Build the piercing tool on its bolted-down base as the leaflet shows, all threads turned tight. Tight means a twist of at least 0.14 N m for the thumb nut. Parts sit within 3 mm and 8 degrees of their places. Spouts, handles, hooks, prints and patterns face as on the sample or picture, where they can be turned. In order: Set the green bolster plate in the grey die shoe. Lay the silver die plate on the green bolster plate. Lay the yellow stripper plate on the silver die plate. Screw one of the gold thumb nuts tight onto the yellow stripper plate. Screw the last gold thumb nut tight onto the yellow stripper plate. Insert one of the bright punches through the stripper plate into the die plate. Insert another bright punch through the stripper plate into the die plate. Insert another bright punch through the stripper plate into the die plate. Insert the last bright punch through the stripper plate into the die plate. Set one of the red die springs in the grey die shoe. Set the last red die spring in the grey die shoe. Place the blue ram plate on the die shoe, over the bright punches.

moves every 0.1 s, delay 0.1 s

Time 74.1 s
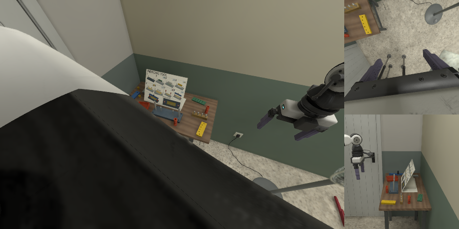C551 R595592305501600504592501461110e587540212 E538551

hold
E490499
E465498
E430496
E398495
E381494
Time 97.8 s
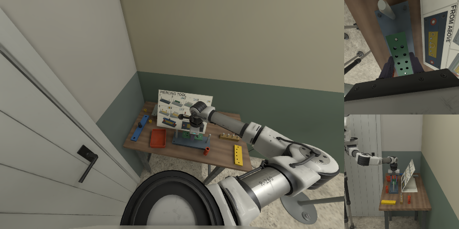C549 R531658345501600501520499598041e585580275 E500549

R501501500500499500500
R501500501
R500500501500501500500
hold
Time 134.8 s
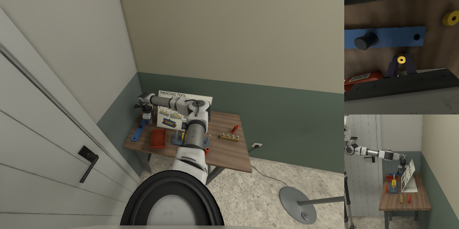C549 R459675385501600501508499600020e528591332 E500549

R500476500
R500459500
R503447499500498500500
R507446497500495500500
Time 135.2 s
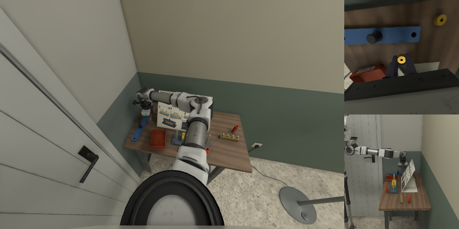C549 R459663385501600501507499600020e529586332 E500549

R514453494500491500500e520477493
R521460490499486500500e525481489
R529469486499479500500e531484485
R538477482499472500500e537486480
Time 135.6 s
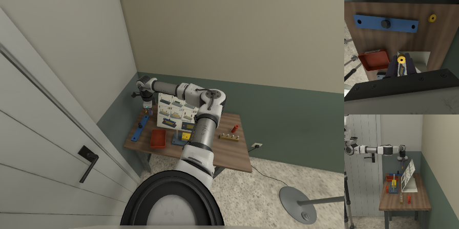C549 R466645382501600501492499600020e537576330 E500549

R547487477499466500500e545493473
R555492473499461500500
R561498471499457500500
R564500469499454500500
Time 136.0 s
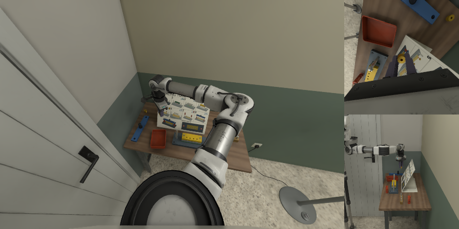C549 R485640373500600501446499584020e554573320 E500549

R565500469499453500500
R565500468499453500500
R565500469499453500500
R565501469500453500500
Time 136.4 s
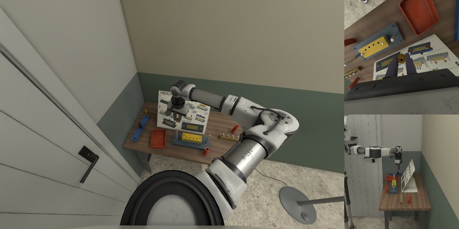C549 R511640360500600501406500535020e573571300 E500549

R562502471500455499500
R555505473500460499500
R544513479500467499500
R532525485500476500500e508515473
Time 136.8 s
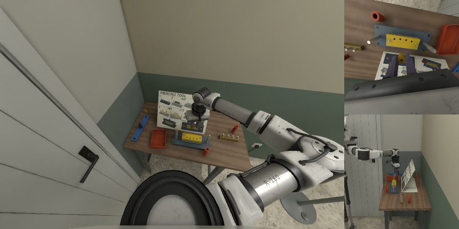C548 R535641349500600501403501477020e585571276 E500549

R520530491500485500500
R510527495500492500500
R503517498
hold
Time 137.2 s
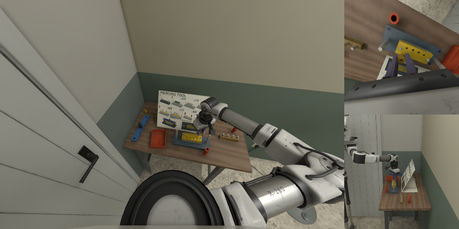C549 R542652345500600501409501458020e588577268 E500549

hold
hold
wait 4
R501500499
R502501498
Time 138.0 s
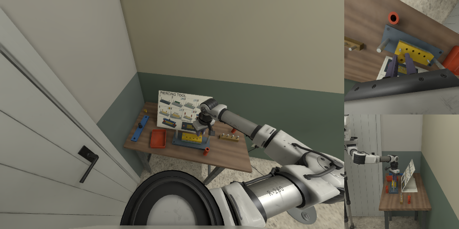C549 R542653345500600501409501458020e588577268 E500549

R503501496
R502501496
R502501496499500500500
R502502496
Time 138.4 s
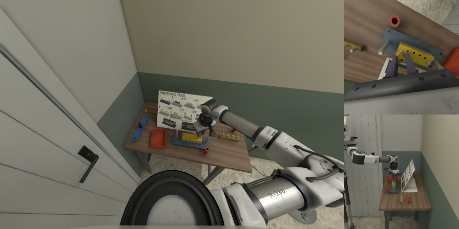C548 R543653344500600501409501458020e588577267 E500549

R503502496
R501503498
hold
R501502500
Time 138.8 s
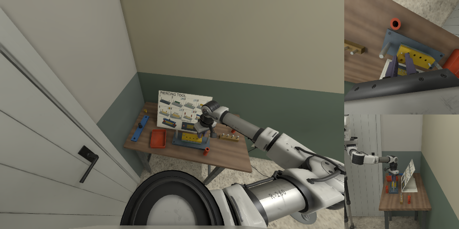C548 R544654342500600500409500458020e588577266 E500549

R501501500
R500501501
hold
R499500500
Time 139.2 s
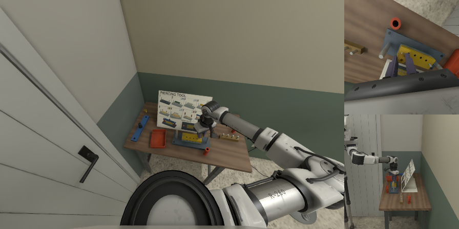C548 R544655343500600500409500458020e588577266 E500549

R499500498
R500500498
R501502499
R501504500
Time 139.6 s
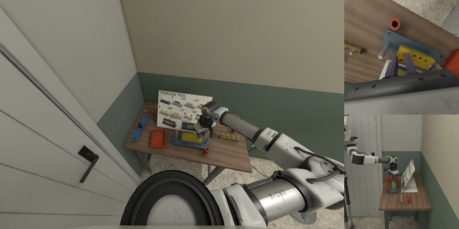C549 R544655342500600500409500458020e588577266 E500549

R500506500
R500509500
R500500500
hold
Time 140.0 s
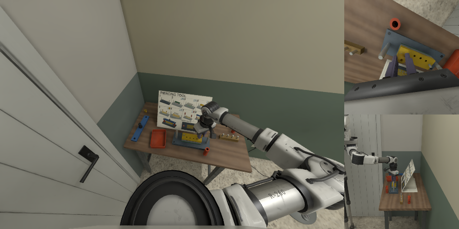C548 R544655342500600501409501458020e588577266 E500549

hold
hold
hold
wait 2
R500501500
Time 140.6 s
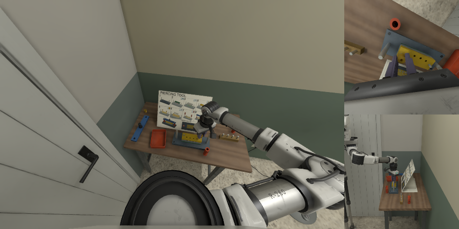C548 R544655342500600500409501458020e588577266 E500549

R499502500
R500502499
hold
R501502500
R501502501
R501503501
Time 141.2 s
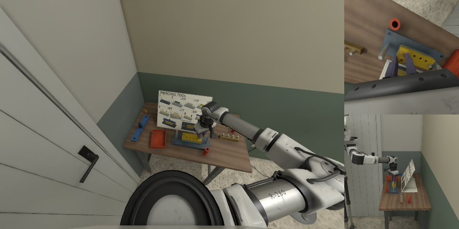C548 R544655342500600501409500458020e588577266 E500549

R500503501
hold
R500504500
R500505499
R500504499
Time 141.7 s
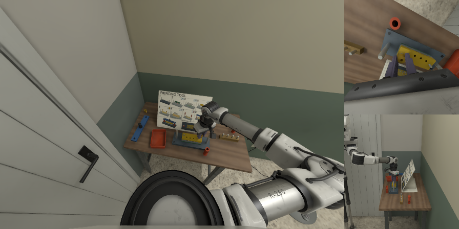C549 R544656342500600500409500458020e588578266 E500549

R500504499
R500505499
R500505499
R500505499
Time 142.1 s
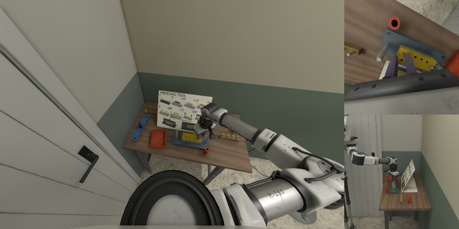C549 R544657343500600501409501458020e588578266 E500549

R500506499
R500500500500500500500
hold
hold
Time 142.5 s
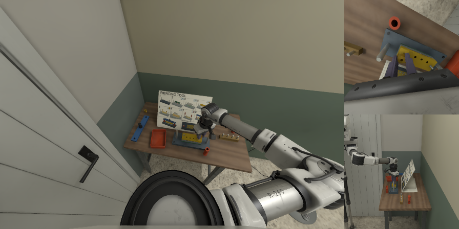C549 R544657342500600501409500458020e588578266 E500549

hold
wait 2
R500500499500511499504
R500500499500524500500
R500500499500539500500
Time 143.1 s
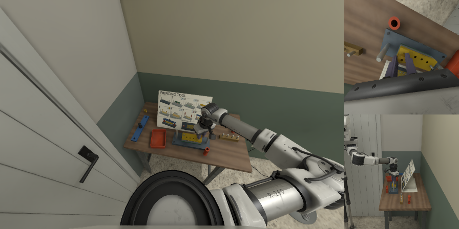C549 R544657343500600501406501467020e588579266 E500549

R500500499499550500500e500508499
R500500499499556500500
R500500499500557500500
R500500499500557500500e500510497
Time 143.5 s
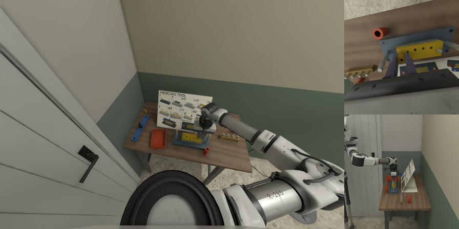C549 R544657342501600501406500534020e588581265 E500549

R500500499500557500500
R500500499500557500500
R500500499500557500500
R500500499500557500500e499512498
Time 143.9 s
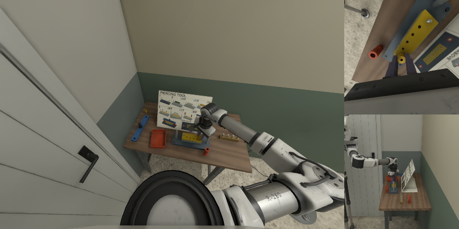C549 R544657342501600501449500586020e588584265 E500549

R500500500500557500500
R500500500500557500500
R500500500500557500500e499514497
R500500500500557500500
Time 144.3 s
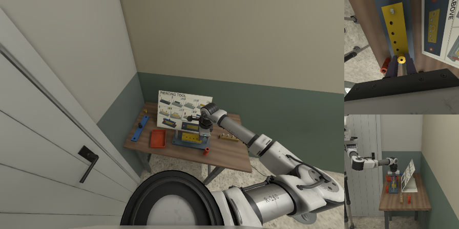C549 R544658343501600500534499594020e587590264 E500549

R500500500500557500500
R500500500501557500500
R500500500501557500500e497516497
R500500500500557500500
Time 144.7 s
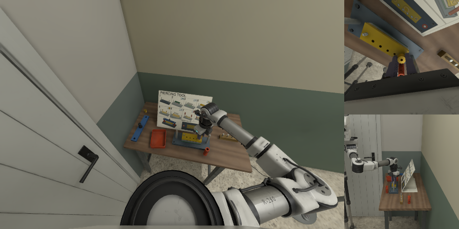C549 R544657343501600500591499542020e587595263 E500549

R500500500500557500500
R500500500501557500500e496517496
R500500500501557500500
R500500500500557500500
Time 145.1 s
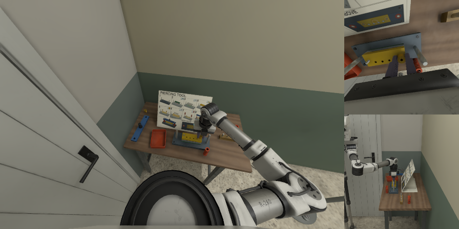C549 R544658342501600500597499475020e586600262 E500549

R500500500500557500500
R500500500500557500500e494520498
R500500500501557500500e494518498
R500500500501557500500e499504499
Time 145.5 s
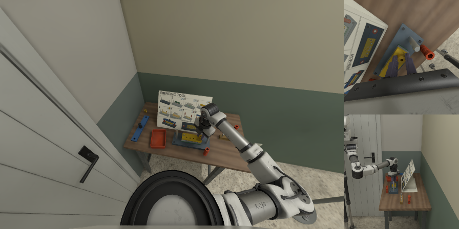C549 R544658342501600500541500409020e583609261 E500549

R500500500500557500500
R500500500501557500500
R500500500501555500500
R500500500501546500500
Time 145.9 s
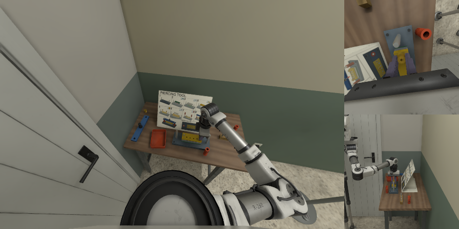C549 R544658342501600500474501403020e582611261 E500549

R500500500501534500500
R500500500501519500500
hold
hold
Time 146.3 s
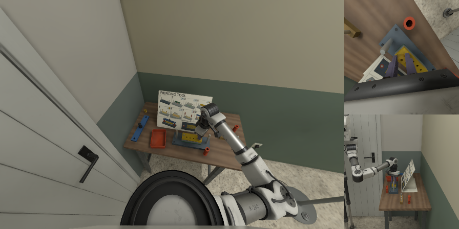C549 R544658342501600500430501428020e580615261 E500549

hold
R500500500500500500510
R500500500500500500507
hold
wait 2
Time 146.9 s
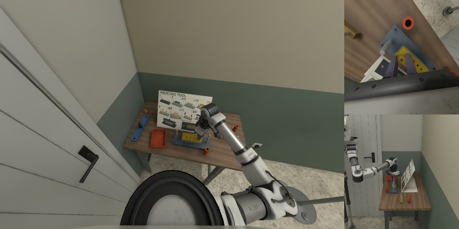C549 R544658342501600500430501429027e580615261 E500549

hold
R500500500500493500500
R500500500500481500500
R500500500500465500500
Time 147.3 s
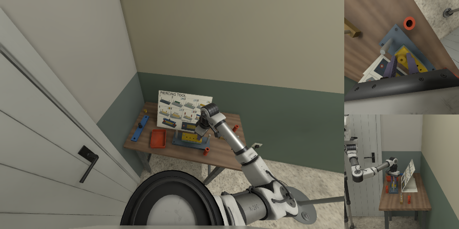C549 R544658342501600501435501424027e580615261 E500549

R500500500500450500500
R500500500500440500500
R500500500500436500500e507480501
R500500500500435500500
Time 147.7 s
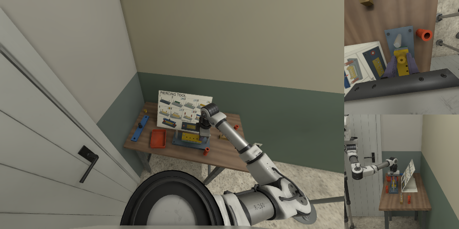C548 R544658342501600501510501401027e584606261 E500549

R500500500500435500500
R500500499500435500500
R500500500500435500500e504483502
R500500500500435500500
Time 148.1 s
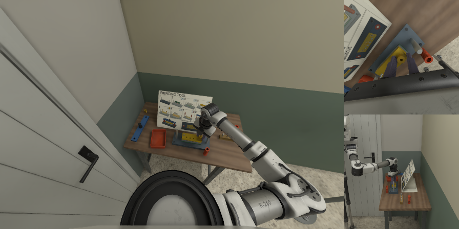C549 R544658342500600501578500437027e586600262 E500549

R500500500500435500500
R500500499500435500500e503484502
R500500500500435500500
R500500500500435500500
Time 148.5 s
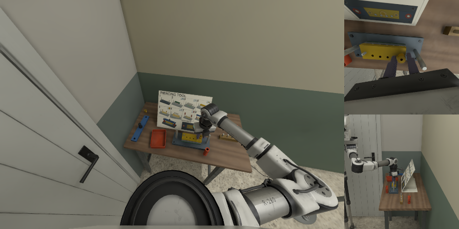C548 R544658342500600501595499532027e587592263 E500549

R500500500500435500500e501486504
R500500500500435500500
R500500500500435500500e501489502
R500500500500435500500
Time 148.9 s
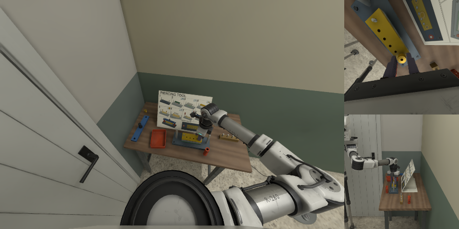C549 R544658342501600501544499590027e588588264 E500549

R500500500500435500500
R500499500500435500500e501489501
R500500500500435500500
R500500500500435500500
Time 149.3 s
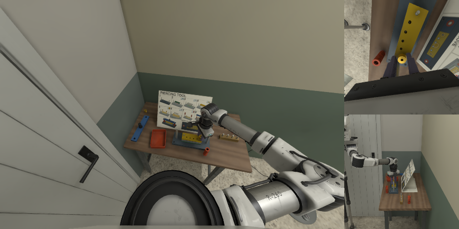C549 R544658342500600501447500585027e588582265 E500549

R500500500500435500500e500491502
R500500500500436500500
R500500500500436500500
R501500500500442500500
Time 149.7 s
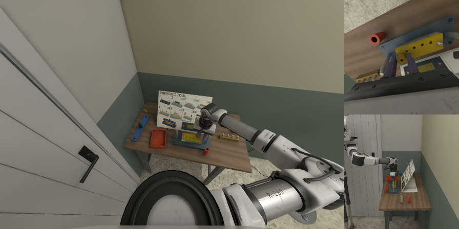C549 R544658342500600501401500512027e588578266 E500549

R500500500500453500500e500496501
R500500500500470500500
R500500500500486500500
hold
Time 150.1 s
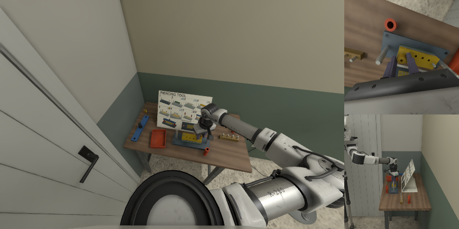C549 R544658342500600501406500466027e588577266 E500549

R500500500
hold
R500500500500500500488
hold
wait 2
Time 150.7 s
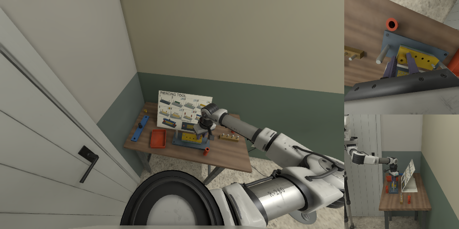C549 R544658342500600501406500466022e588577266 E500549

R500500500
hold
R500500500500502500493
R500500500500511500504
R500500500500524500500
